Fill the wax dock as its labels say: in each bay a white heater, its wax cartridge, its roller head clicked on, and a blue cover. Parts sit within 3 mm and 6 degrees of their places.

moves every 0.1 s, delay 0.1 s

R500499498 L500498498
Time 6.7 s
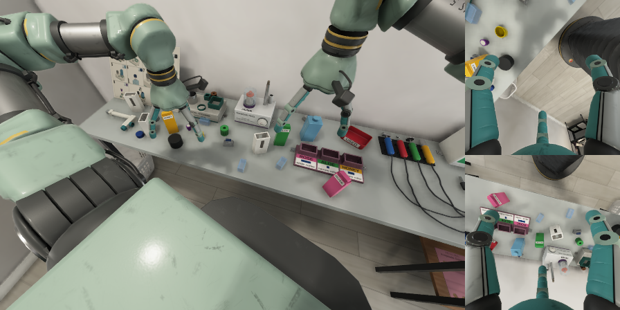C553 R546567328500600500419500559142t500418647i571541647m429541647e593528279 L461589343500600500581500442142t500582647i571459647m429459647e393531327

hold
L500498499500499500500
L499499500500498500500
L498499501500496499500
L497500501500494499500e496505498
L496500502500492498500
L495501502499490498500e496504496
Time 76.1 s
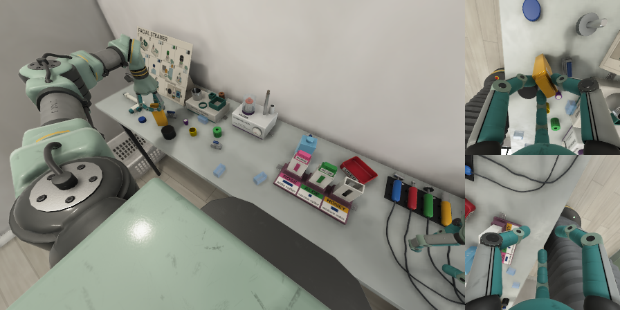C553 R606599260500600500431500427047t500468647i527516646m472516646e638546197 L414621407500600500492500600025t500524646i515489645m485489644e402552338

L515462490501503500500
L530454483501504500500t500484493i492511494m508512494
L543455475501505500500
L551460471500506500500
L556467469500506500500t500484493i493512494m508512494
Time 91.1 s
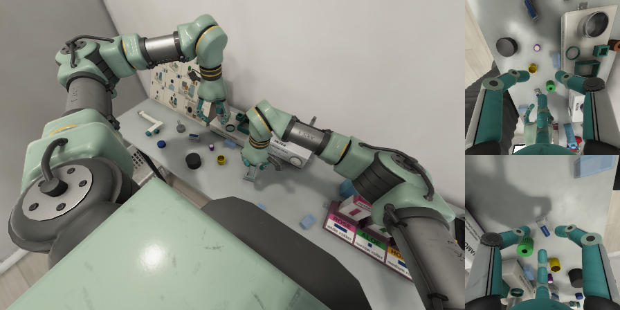C553 R520630330500600500402500480047t500468647i527516646m472516646e576571286 L487598364500600500521500598048t500532647i528484646m473484647e418547348

R495505502500501500500 L490510503
R495506502 L480521508
R496505501 L471531512
L463540516
L460544518
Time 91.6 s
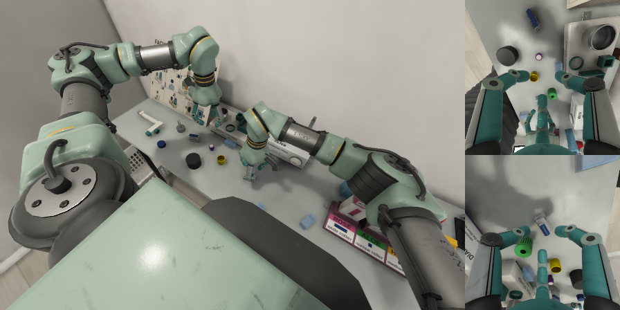C553 R519632331500600500402500481047t500468647i527516646m472516646e574572286 L478608368500600500521500598048t500532647i528484646m473484647e412551344

L458546519
L458545519
L462541517
L467535515
L476526510
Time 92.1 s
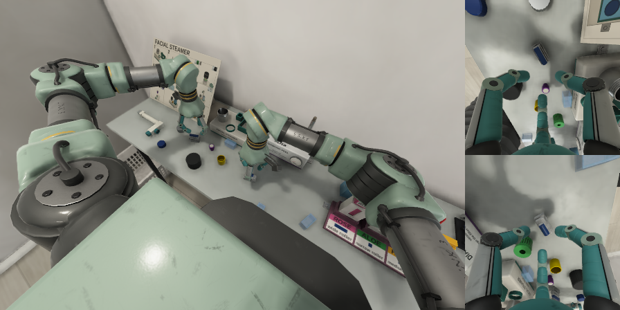C553 R519632331500600500402500481047t500468647i527516646m472516646e574573286 L462627377501600500521500598048t500532647i528484646m473484647e404555338

L483517506
L491508502
hold
L500499499
hold
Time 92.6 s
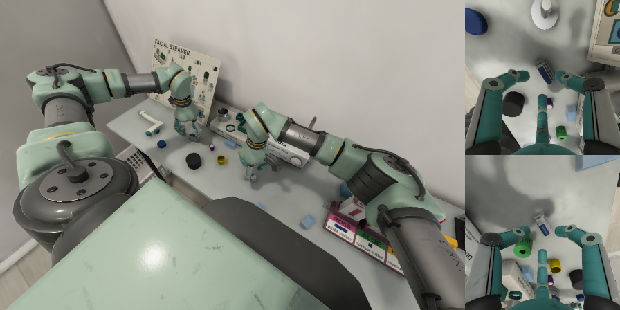C553 R519632331500600500402500481047t500468647i527516646m472516646e574573286 L457632379500600500521500598048t500532647i528484646m473484647e402556337

hold
hold
hold
R500499499
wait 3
R500505499
R500512499
R500520499
R501523499
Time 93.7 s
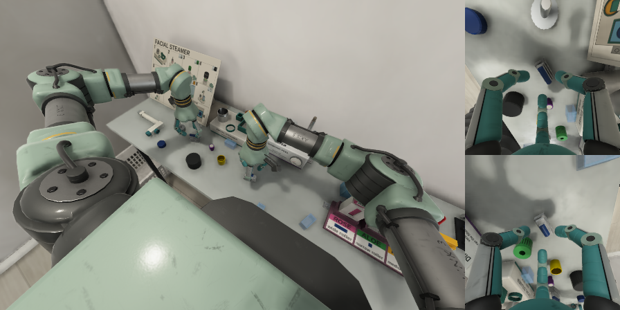C553 R519635331500600500402500481047t500468647i527516646m472516646e573575286 L457632379500600500521500598048t500532647i528484646m473484647e402556337

R500523498e495508499
R500520498t500504500i497498500m503498500
R500514498501501500500t500512500i490494500m510495500
R501509498t500512500m510495500
Rt500506500i492495500m509495500
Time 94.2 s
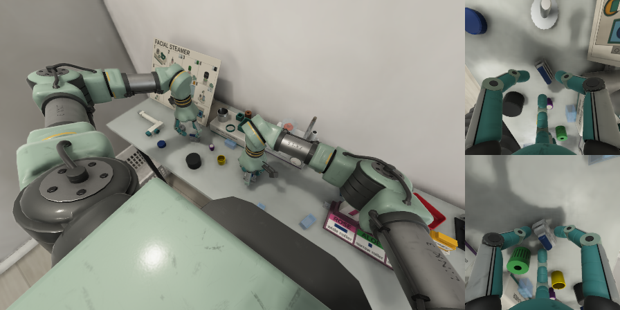C553 R519644331500600500402500482035t500476647i523513647m477513647e572578285 L457632379500600500521500598048t500532647i528484646m473484647e402556337

Rt500503498i495497498m504498498
Rt500511494i485491492m513493493
R500501499t500519490i476486485m522489486
Rt500520490i473484483m525488485
Rm522492488
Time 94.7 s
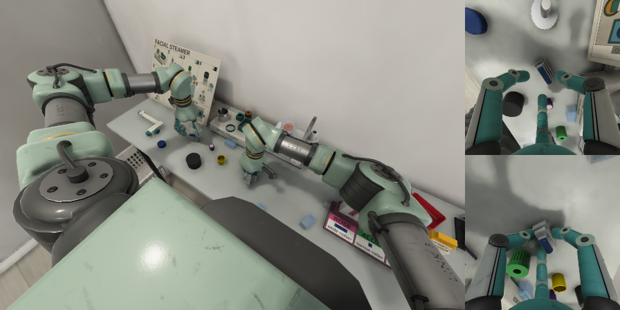C553 R519644331500600500402500482024t500482644i520513646m484506643e572578285 L457632379500600500521500598048t500532647i528484646m473484647e402556337

R500499498i475482484m518498492
Rt500515493i476480484m516502494
R500495498t500514493i477479484m517503494
R500488498
R507478495i477478483m518504493
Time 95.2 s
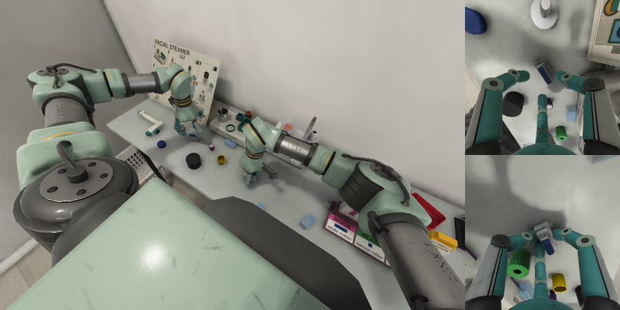C553 R519644331500600500402500482020t500484644i520514646m486503642e572578285 L457632379500600500521500598048t500532647i528484646m473484647e402556337

R520468489500501500500
R534461481500502500500i476478483m517505493
R545459475499503500500
R551460472499504500500t500514492i471484484m515493490
R553462471499504500500
